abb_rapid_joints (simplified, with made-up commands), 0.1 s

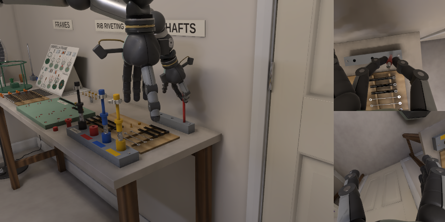R joints -39 133 22 112 -54 21 52, 483 -373 274, 0 0 -100, 0 100 0, 126, tips 0 -75 145, 23 74 147, 0 74 147, -23 74 147. L joints 88 -5 -125 41 -58 2 -117, 750 68 137, 36 14 -92, 18 -98 -8, 7, tips 0 14 145, 23 -103 129, 0 -10 147, -23 -103 129. Torso joints 834. Base. Camera 325 -989 465, 30 90 -32, 94 -33 -4
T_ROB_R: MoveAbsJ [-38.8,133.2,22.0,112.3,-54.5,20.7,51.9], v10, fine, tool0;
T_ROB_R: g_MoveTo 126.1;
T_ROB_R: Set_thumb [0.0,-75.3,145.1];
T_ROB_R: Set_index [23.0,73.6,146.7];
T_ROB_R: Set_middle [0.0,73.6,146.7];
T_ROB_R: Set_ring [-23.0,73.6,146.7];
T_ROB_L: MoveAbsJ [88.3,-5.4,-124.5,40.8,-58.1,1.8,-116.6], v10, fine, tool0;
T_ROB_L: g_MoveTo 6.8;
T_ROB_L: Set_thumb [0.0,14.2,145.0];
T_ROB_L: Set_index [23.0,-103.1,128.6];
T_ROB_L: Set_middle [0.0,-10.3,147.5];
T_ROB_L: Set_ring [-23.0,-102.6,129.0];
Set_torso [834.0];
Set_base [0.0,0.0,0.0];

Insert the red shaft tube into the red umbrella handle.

T_ROB_L: MoveAbsJ [89.6,-4.7,-123.9,42.6,-58.9,1.6,-116.2], v80, fine, tool0;
T_ROB_L: g_MoveTo 0.0;
T_ROB_L: Set_thumb [0.0,2.2,139.0];
T_ROB_L: Set_index [23.0,-97.1,133.6];
T_ROB_L: Set_middle [0.0,9.7,136.5];
T_ROB_L: Set_ring [-23.0,-96.6,134.0];
Set_base [0.2,0.0,0.0];
